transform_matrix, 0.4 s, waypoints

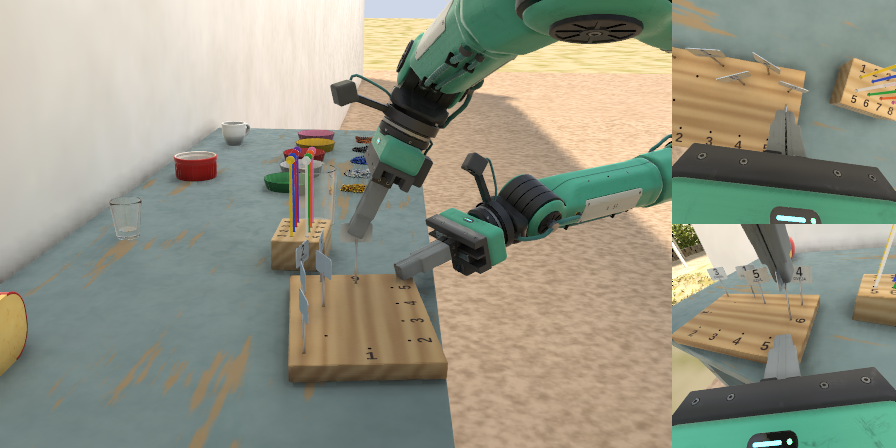R 487 461 33, 22 93 -28, 97 -23 0, 0. L 514 521 96, 26 34 -91, 79 -61 0, 0. Camera -106 1082 366, 73 -62 -30, -64 -76 0
right matrix: 0.064 0.972 0.224 0.487 0.271 -0.233 0.934 0.461 0.961 0.001 -0.278 0.033; gripper: 0.000
left matrix: 0.551 0.794 0.256 0.514 0.720 -0.608 0.335 0.521 0.422 0.000 -0.907 0.096; gripper: 0.000

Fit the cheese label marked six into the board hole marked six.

right matrix: 0.066 0.972 0.225 0.488 0.280 -0.235 0.931 0.461 0.958 0.001 -0.288 0.030
left matrix: 0.551 0.794 0.256 0.514 0.720 -0.608 0.334 0.521 0.421 0.000 -0.907 0.094
